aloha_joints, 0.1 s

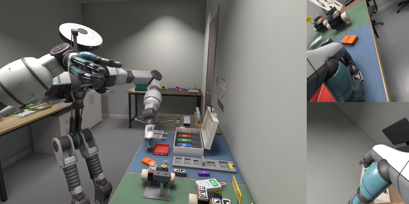R joints 73 65 -28 136 -150 85 -33, 669 -310 594, 87 46 -18, 44 -89 -13, 119, tips 21 -14 152, 30 130 154, 6 130 155. L joints 85 85 -114 137 29 -29 34, 370 264 3, 0 0 -100, -71 71 0, 10, tips 24 -36 133, 26 -76 135, 9 -55 91. Torso joints 522. Base. Camera 1140 -712 626, -58 78 -22, 80 60 0
[1.477, 1.485, -1.992, 2.397, 0.507, -0.499, 0.596, 0.08, 0.024, -0.036, 0.133, 0.026, -0.076, 0.135, 0.009, -0.055, 0.091, 1.268, 1.137, -0.497, 2.366, -2.617, 1.481, -0.578, 1.00, 0.021, -0.014, 0.152, 0.030, 0.130, 0.154, 0.006, 0.130, 0.155, 0.522, 0.000, 0.000, 0.000]

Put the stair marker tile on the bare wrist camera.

[1.484, 1.494, -1.987, 2.407, 0.529, -0.505, 0.579, 0.00, 0.025, -0.039, 0.133, 0.027, -0.073, 0.134, 0.009, -0.055, 0.087, 1.268, 1.137, -0.497, 2.367, -2.617, 1.481, -0.578, 1.00, 0.021, -0.014, 0.152, 0.030, 0.130, 0.154, 0.006, 0.130, 0.155, 0.522, 0.000, 0.000, 0.000]
